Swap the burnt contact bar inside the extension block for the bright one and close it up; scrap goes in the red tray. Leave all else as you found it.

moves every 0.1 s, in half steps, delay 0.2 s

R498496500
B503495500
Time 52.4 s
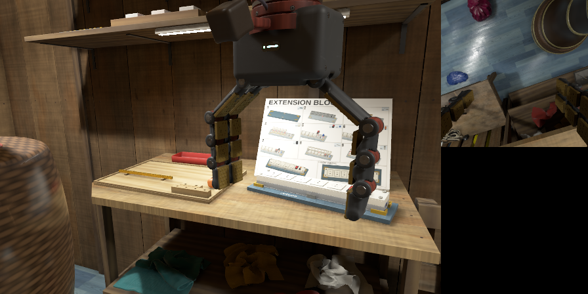C512 R513531330499600500424499565132e445385347

B509484500
B516472500
B520464500
B519464500
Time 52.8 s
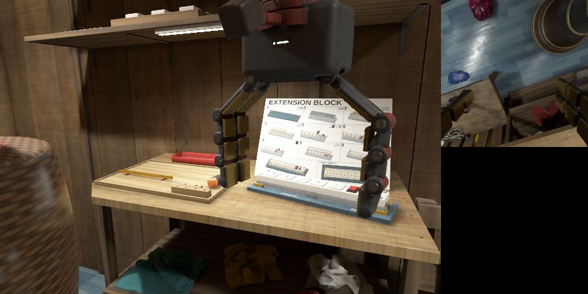C512 R520531329500600500424500565132e453385346

B515472500
B508486500
hold
hold
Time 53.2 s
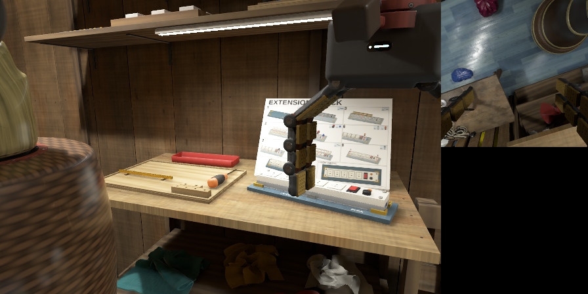C512 R535532325498600500424499565132e464384343

hold
hold
hold
hold
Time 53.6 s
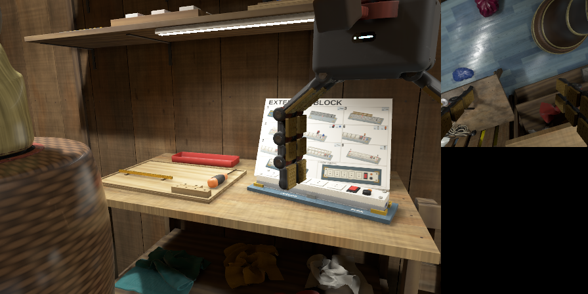C512 R533531326500600500424500565132e465385343

hold
hold
R494496501
R497498503500500500460
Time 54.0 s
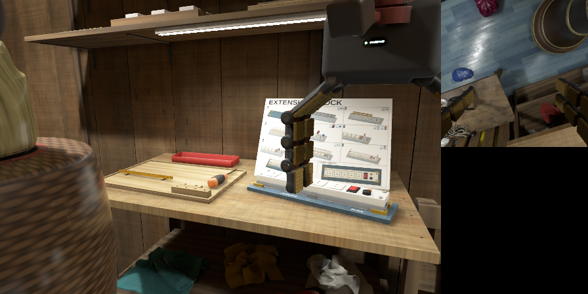C512 R533531326499600500424499565132e465385343

R492494529502498498460
R483490560505496497460
R471486594505496497500
R463486615507494497460
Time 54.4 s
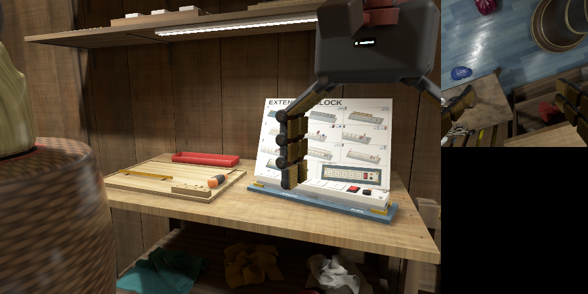C512 R532531332500600501423499564130e463383346

R460484624509494496460
R463484623511494494460
R463484623511492496460
R463484623511492496461
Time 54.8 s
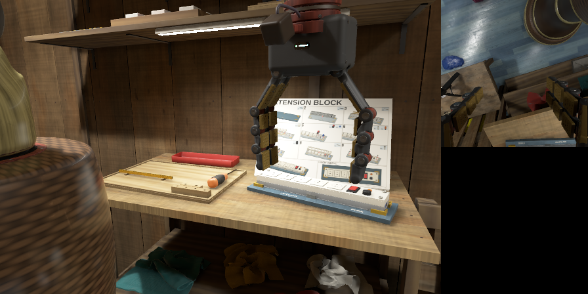C512 R524528358504600506421499561099e454379355

R462484625511494496500
R462486625513494497500
R462484625513492497500
R462484625511492494500
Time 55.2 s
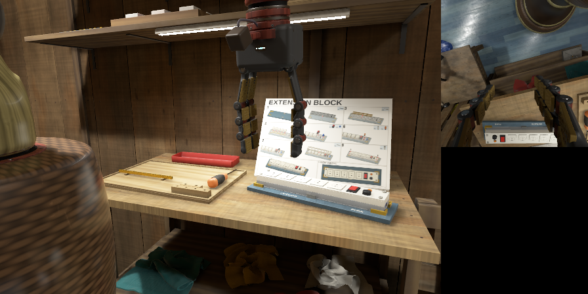C512 R517525384506599512418498557062e447376364

R462482625511494494500
R460484626511494496500
R462484625511494496500
R462484625511492496500
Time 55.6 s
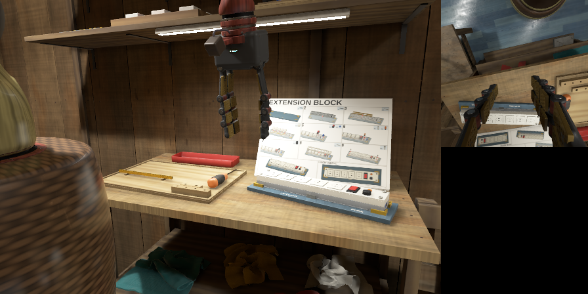C512 R509523411510598518415498553060e441375371

R462482625511492496500
R462482625511494494500
R464482625511494494500
R463484623511492496500
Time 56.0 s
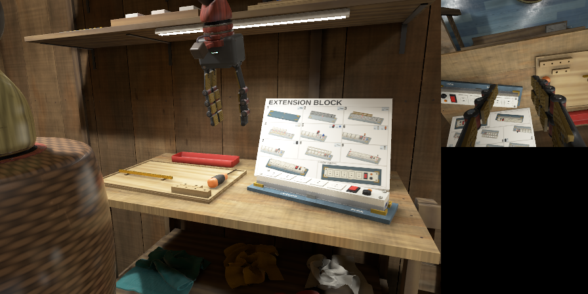C512 R501520438513596524413499549060e438375378

R465484623511492496500
R465482621510494494500
R469484606509494496500
R473488584509496498500
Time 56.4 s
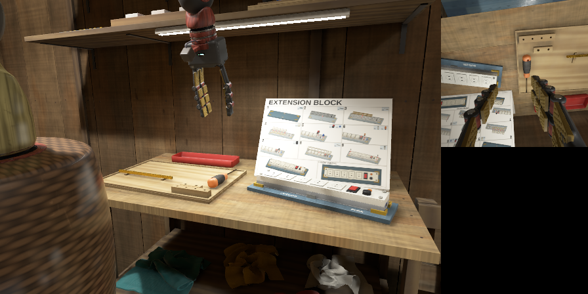C512 R494517465516594530411501545060e436377388

R488490546
R497492514504498499500
hold
hold
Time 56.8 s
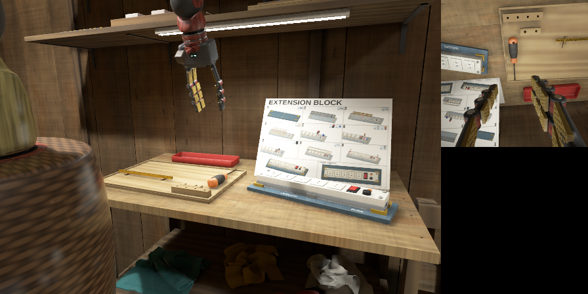C512 R490516477516593533410501543060e436378392

hold
R500498500
hold
R502494498
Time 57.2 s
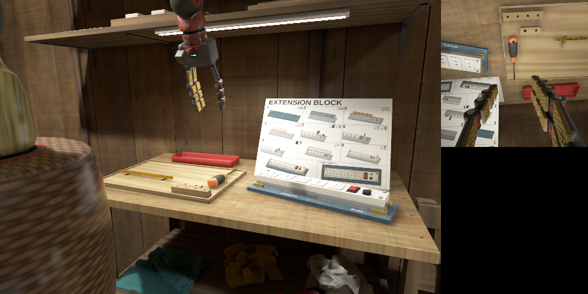C512 R490516477516593534410500543060e436378392

R501494496
hold
hold
hold
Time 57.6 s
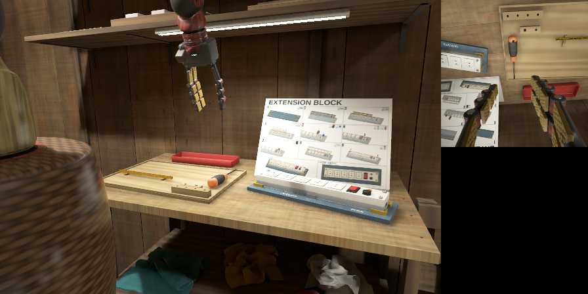C512 R490516477516593534410500543060e436378392

R500500498
R501508496e507512508
R501520496e507524508
R501532496e508534510
R500538498e510538512
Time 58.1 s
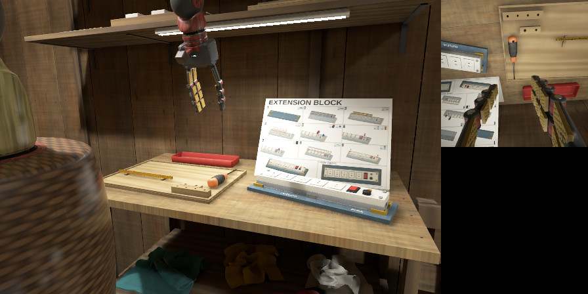C512 R490518477516593534410500543060e436380393

R500534498e508536510
R499526496e503534505
R499526496e503534505
R499528496e505534507
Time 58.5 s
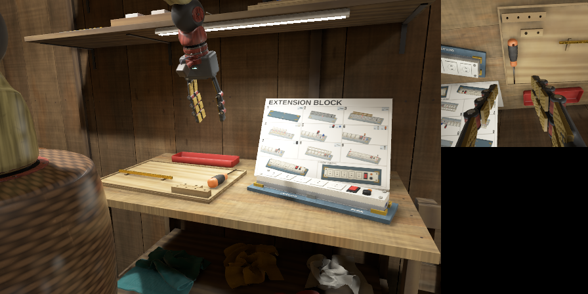C512 R490526477516593534410500543060e437387393

R500526498e505532507
R502524498e505532505
R501528496e505534507
R501528496e505534507
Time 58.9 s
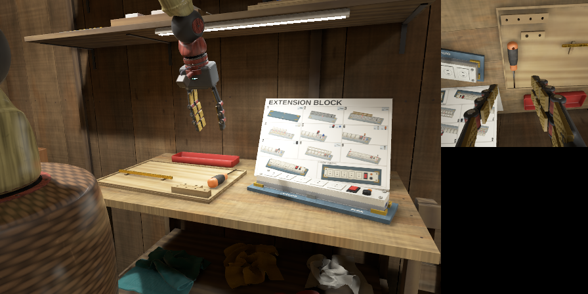C512 R490532477516593534410500543060e437393393

R499526496e503534505
R500526498e503534505
R500526498e505534505
R500526498e505534507
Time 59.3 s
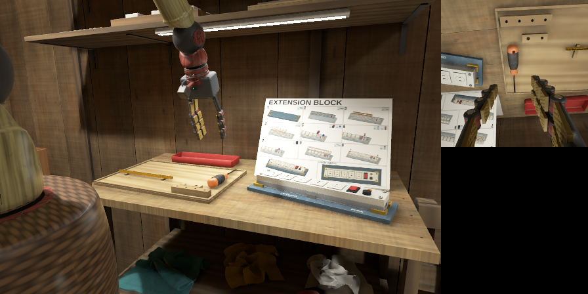C512 R490539477516593534410500543060e437400393

R499526496e503534505
R499526496e503534505
R500528498e505534507
R500526498e505534505
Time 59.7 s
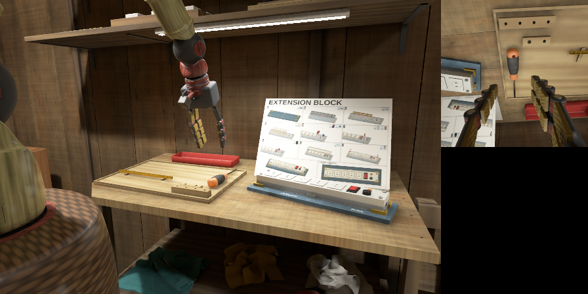C512 R490545477516593534410500543060e437407393

R500528498e505534505
R501526496e503534505
R501526496e503532505
R499518496e502530502
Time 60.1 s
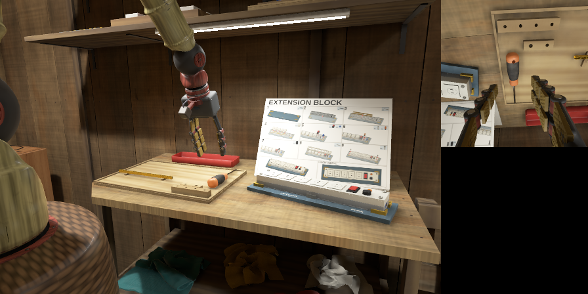C512 R490551477516593534410500543060e437412393

R498508498e500522500
hold
Re503506505
hold
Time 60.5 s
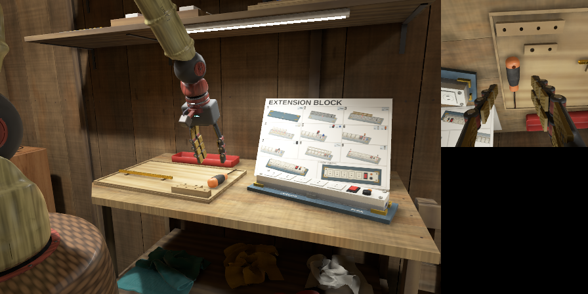C512 R490556477516593534410500543060e436417392

hold
R507526506500500500492
R515554516500502500490
R518572522
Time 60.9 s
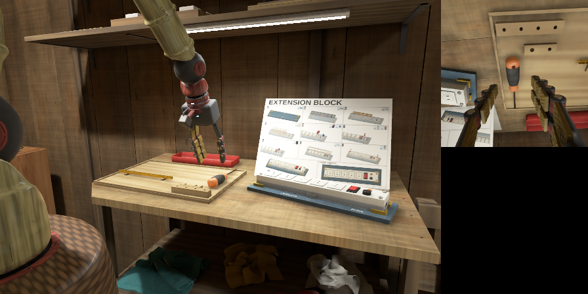C512 R490556477516593534410500543060e437418394

R516568522
R509552516500500500500
R504530509
R502510502
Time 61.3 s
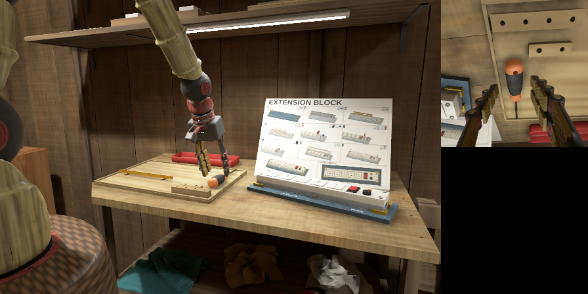C512 R494571482516593533410500544051e444427404

R500502498
hold
R500498498502500500460
R500498498502500500460
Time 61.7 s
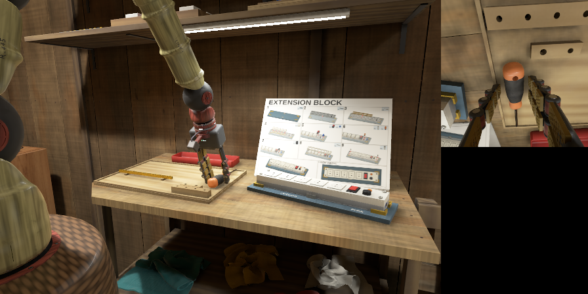C512 R494574483516593533410500543050e445428406

R500496498500500500460
hold
hold
R501498496500500500460
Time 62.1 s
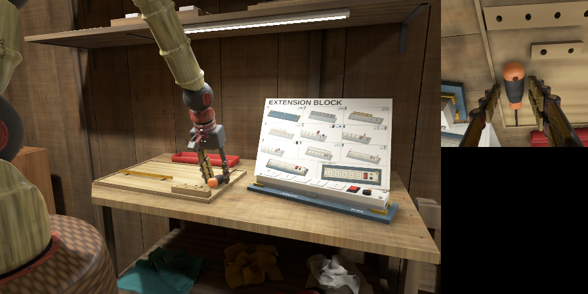C512 R494574483516593533410500544048e445428406

R501498496500500500461
hold
hold
hold
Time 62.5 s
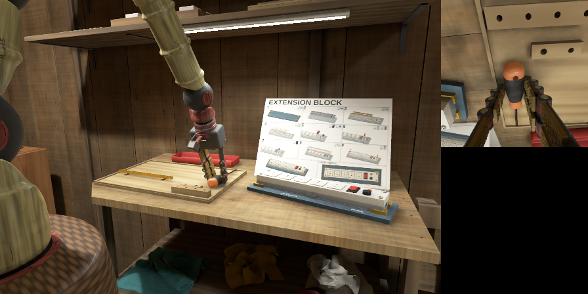C512 R494574483516593533410500544033e445428406

hold
hold
hold
R499470496
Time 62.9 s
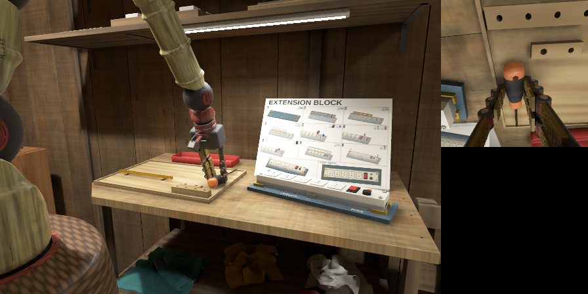C512 R494574483516593533410500544032e445428406

R499444494499498496500
R501444486494490489500
R500466473490484481500
R501482469485480474500
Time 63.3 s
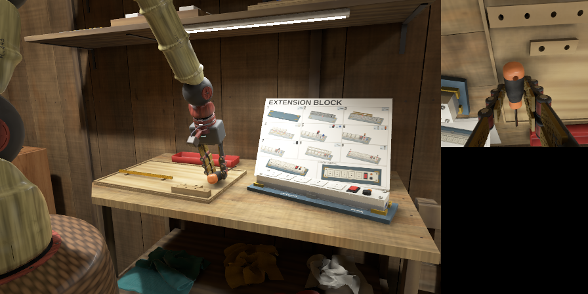C512 R494567482518593533409503542032e442423402

R501484469482476471500
R499480467477472466500
R498470463472468461500
R494462460465464455500
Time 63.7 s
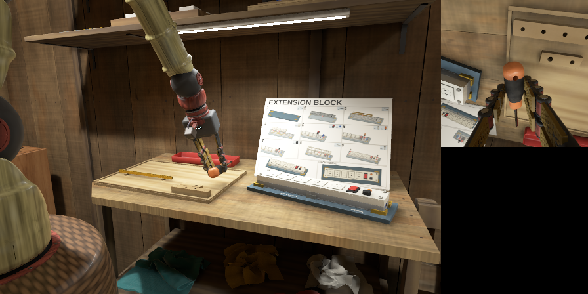C512 R494564476530592525406524524032e435422398

R485446464452456448500
R476432470439450444500
R460422485428450443500
R445422498422454444500
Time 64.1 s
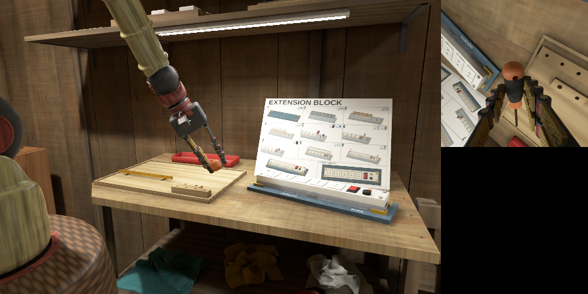C512 R492555468555583511419556484032e425421394

R431428514419460449500
R423440524420466454500
R417456533421474460500
R414470536422480462500
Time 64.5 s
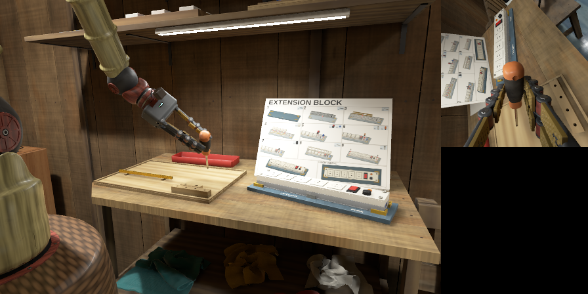C512 R479539470582557494457554428032e414423405

R418486537427486468500
R427502533436490474500
R453516520457496482500
R478524507477498491500
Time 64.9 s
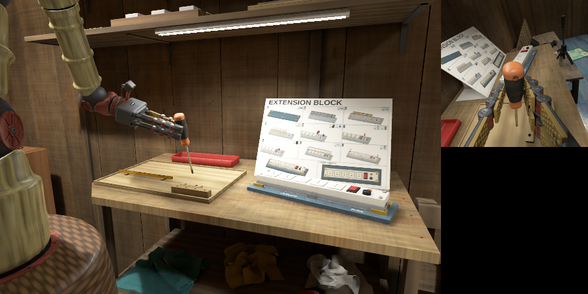C512 R462534478595527483479515403032e402436425

R492518498
R497506495498500500500
hold
hold
